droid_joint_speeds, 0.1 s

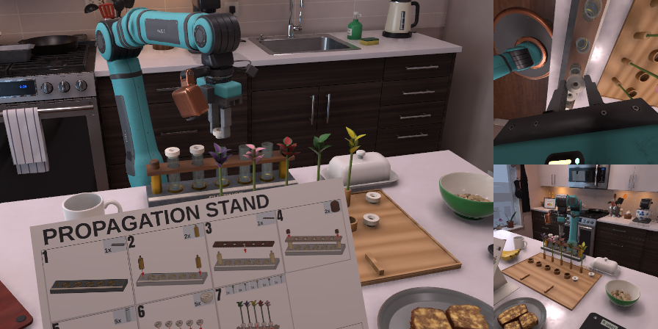R joints -28 -20 105 0 95 86, 397 180 166, 0 0 -100, 85 53 0, 32. Camera 1488 79 582, -90 14 -42, 15 99 -1

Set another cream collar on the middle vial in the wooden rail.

[0.11, -0.01, 0.04, 0.22, -0.05, -0.09, 0.76]
